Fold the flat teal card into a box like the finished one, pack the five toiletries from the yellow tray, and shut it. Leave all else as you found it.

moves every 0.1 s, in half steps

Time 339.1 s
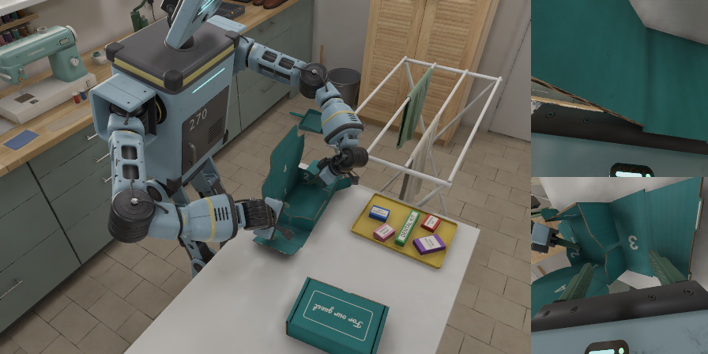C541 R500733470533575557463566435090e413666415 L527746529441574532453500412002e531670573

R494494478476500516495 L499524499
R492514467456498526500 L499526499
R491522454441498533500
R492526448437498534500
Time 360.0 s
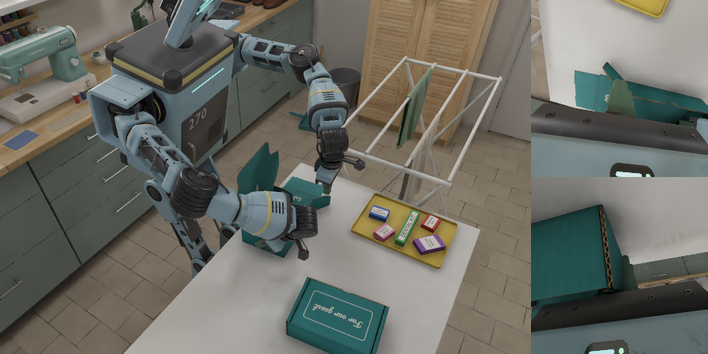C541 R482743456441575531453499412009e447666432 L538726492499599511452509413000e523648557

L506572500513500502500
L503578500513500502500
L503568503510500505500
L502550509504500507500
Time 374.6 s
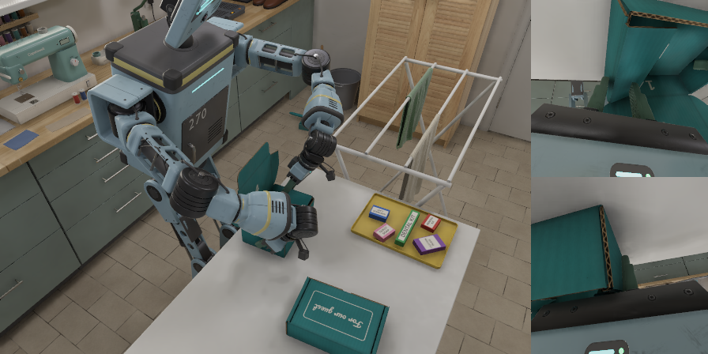C541 R482743456441575531453499412009e447666432 L505733502451587497454472416035e532659572

L500526497543502488500
L501526501531502499500
L502528506519500510492
L505524509515500516500
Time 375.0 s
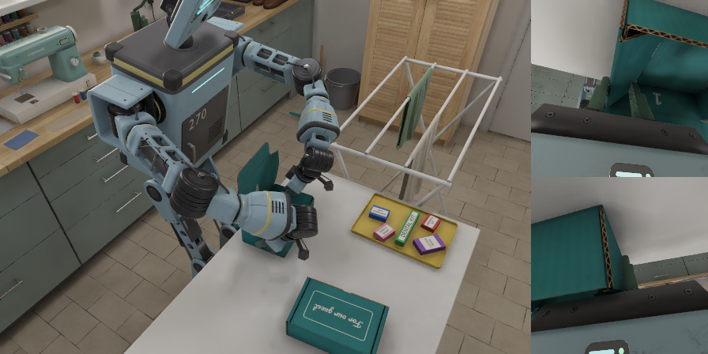C541 R482743456441575531453499412009e447666431 L505738502456586524452499412028e525661560

L504522510513500521490
L505520512513500521500
L505524509510500518492
L505530509508500512500
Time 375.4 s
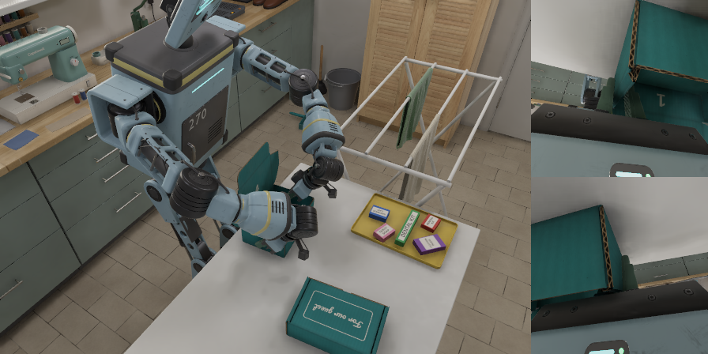C541 R482743456441575531453499412009e447666432 L506740504443577530452500412015e522669556

L504534507505500506495
L504534504
L503532503
L504528502501502499497
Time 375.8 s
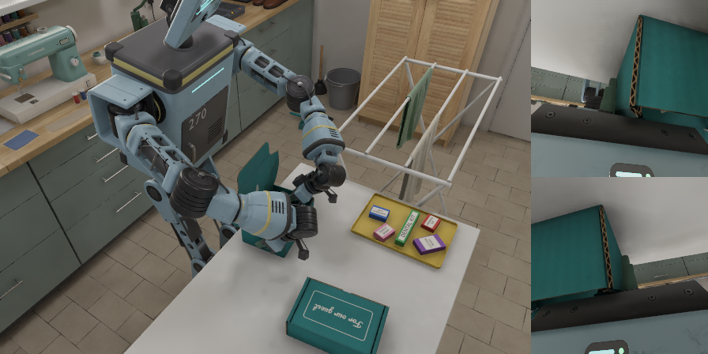C541 R482743456441575531453499412009e448666432 L506744505442575532452500412011e519672555

L503528503
L501528501
L501528501503498503495
L501528501502498506495
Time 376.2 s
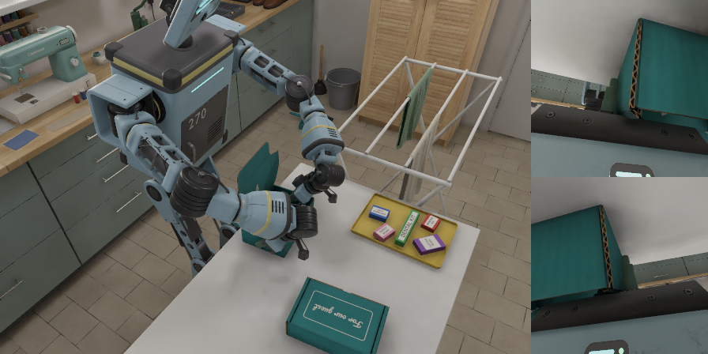C541 R482743456441575531453499412009e448666432 L506744505443576531452500412009e519672555

hold
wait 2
L501530501
L501532501502500506510
L501534501
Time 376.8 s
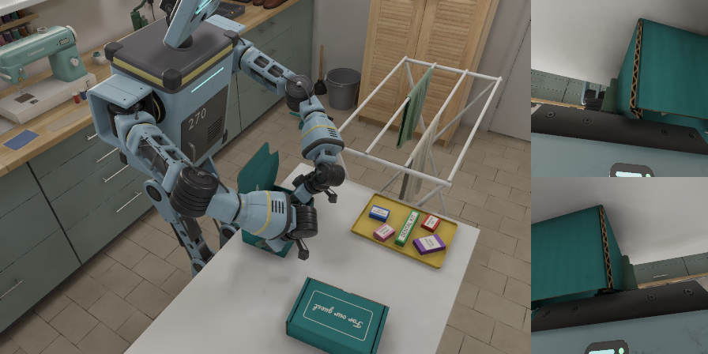C541 R482743456441575531453499412009e448667432 L506745505443576531452500412011e519673555

L500536503502500506505
L501532504
L500532506
L498530507509500510500
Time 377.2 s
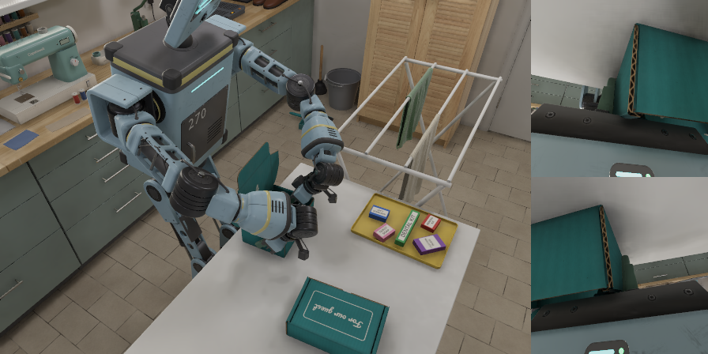C541 R482743456441575531453499412009e448667432 L506746504445579528452498412016e520672556

hold
hold
hold
hold
R496524504503500500510 L497518508512502513504
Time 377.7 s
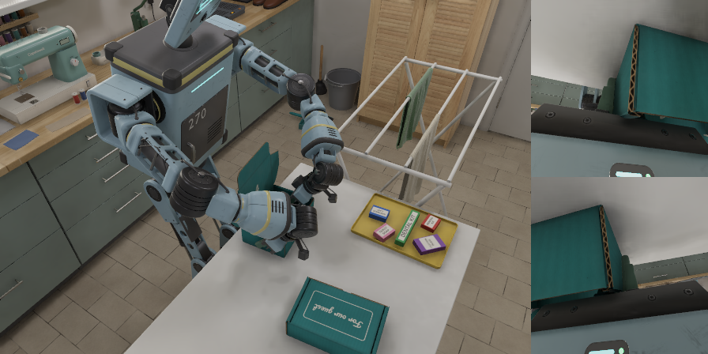C541 R482743456441575531453499412009e448666432 L506746504445579528452499412016e520672556

R493516507503502500517 L498506507511502512510
R495498507501502499500 L502486506508502509500
R499472501498500494511 L508462503504500502508
R519438488487500477500 L523430496491500484500
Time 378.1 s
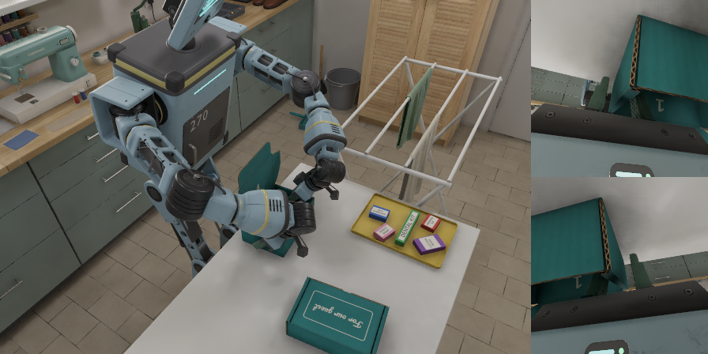C541 R483739456446579530452500412034e445664429 L508740504447580529452500412034e523669557

R535414477480502456504 L540412488477500465507
R530414465482502449500e432416459 L548416497470498457500
R517428456487504450500 L547428514467498460506
R495434449488518460500 L544434538475492466500e531404590
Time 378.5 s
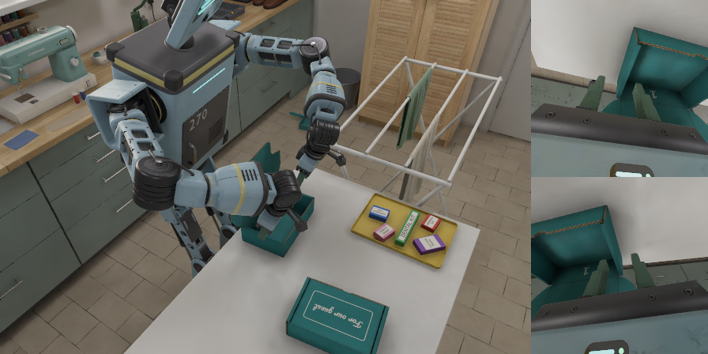C541 R488721448480596519450506413038e431647420 L518721504474596508453494412047e532647570

R472430447492536473500 L542434562488480468506e519408590
R451430447495564486500 L544436586498466470500e510416596
R440428441496590493500 L553436602502454472507
R431436438501604501500 L558442611504446475500
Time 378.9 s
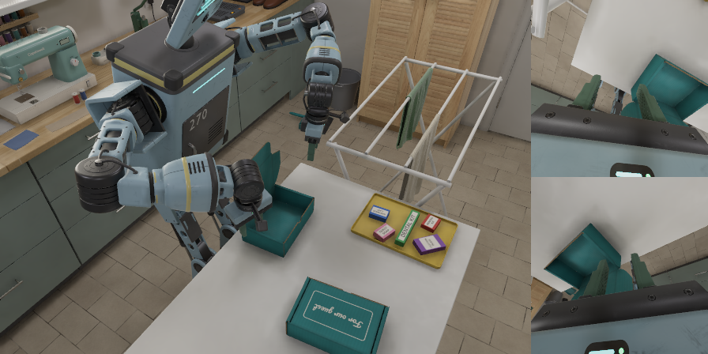C541 R477704436501598519414510450038e404641414 L529706523496600501478500402060e534627592

R433438439507606505500 L557444607504444478500
R441448448508596506500 L551456594503450482500
R454462460508576506500 L541466573502460485500
R473480476507546505500 L527482546502476490500
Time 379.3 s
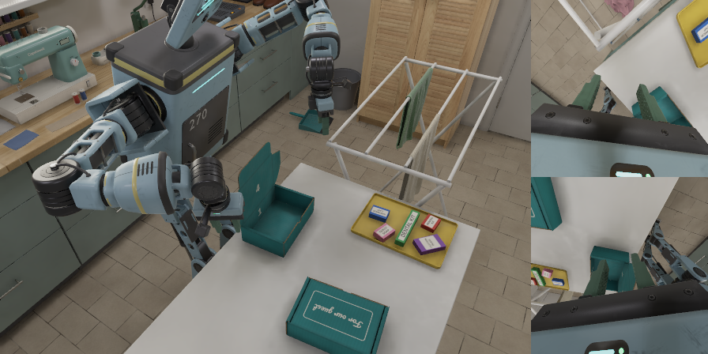C541 R465693426512597521401509513038e383643414 L539696541509600502512501401060e532618612

R491494490503518503500 L512496516
hold
hold
hold
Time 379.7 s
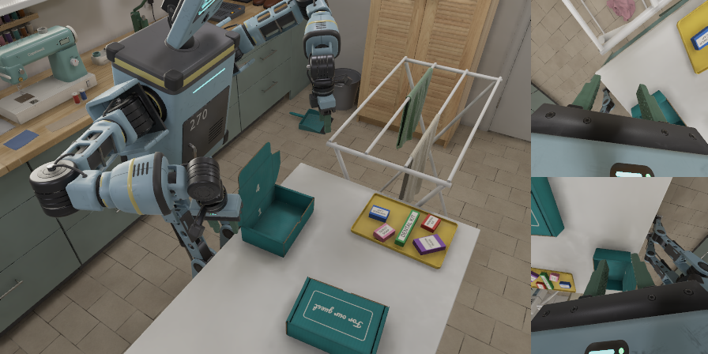C541 R465693425512597521402509516038e381643414 L539696542510599502513501401060e531617614

R500504500
L499504501
R499506501 L497504503
hold
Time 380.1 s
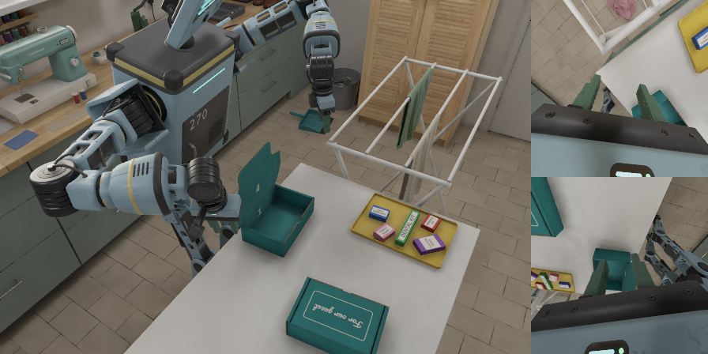C541 R464693425512597521402508516038e381643414 L539696543510599502513501401060e531617614

L499502501
hold
hold
B500500499
B500501494
